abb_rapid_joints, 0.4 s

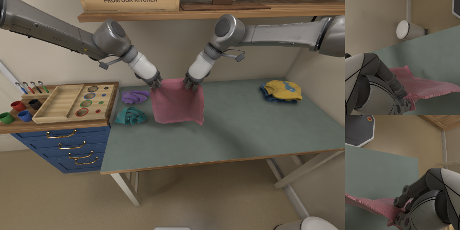R joints 96 54 -95 82 -49 58 66, 665 -93 1083, 51 10 -85, -67 67 -32, 0, tips 19 50 132, 31 62 136, 6 62 136, -12 55 131. L joints 116 53 -132 94 -8 34 44, 665 90 1082, 53 -12 -84, 55 80 23, 0, tips 19 -50 131, 19 -65 136, 6 -60 135, -11 -56 132. Torso joints 743. Base. Head 0 46. Camera 138 0 1442, 69 0 -72, 0 -100 0
T_ROB_R: MoveAbsJ [95.6,54.3,-95.3,82.1,-48.9,58.0,66.4], vmax, fine, tool0;
T_ROB_R: g_MoveTo 0.0;
T_ROB_R: Set_thumb [18.7,50.3,131.7];
T_ROB_R: Set_index [30.8,61.6,136.1];
T_ROB_R: Set_middle [5.9,61.8,135.7];
T_ROB_R: Set_ring [-11.7,54.5,131.4];
T_ROB_L: MoveAbsJ [115.6,53.0,-132.0,93.5,-7.6,33.9,44.3], vmax, fine, tool0;
T_ROB_L: g_MoveTo 0.0;
T_ROB_L: Set_thumb [18.6,-49.5,131.2];
T_ROB_L: Set_index [19.3,-64.9,135.9];
T_ROB_L: Set_middle [5.6,-60.4,135.1];
T_ROB_L: Set_ring [-10.9,-55.7,131.8];
Set_torso [742.9];
Set_base [0.0,0.0,0.0];
Set_head [0.1,45.9];

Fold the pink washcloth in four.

T_ROB_R: Set_thumb [21.8,79.5,114.6];
T_ROB_R: Set_index [20.9,39.3,125.2];
T_ROB_R: Set_middle [6.2,50.0,129.3];
T_ROB_R: Set_ring [-11.7,54.7,131.4];
T_ROB_L: Set_thumb [21.6,-77.4,115.2];
T_ROB_L: Set_index [21.4,-39.6,124.6];
T_ROB_L: Set_middle [5.7,-49.5,129.2];
T_ROB_L: Set_ring [-11.0,-55.6,131.7];
Set_base [-0.1,0.0,0.0];
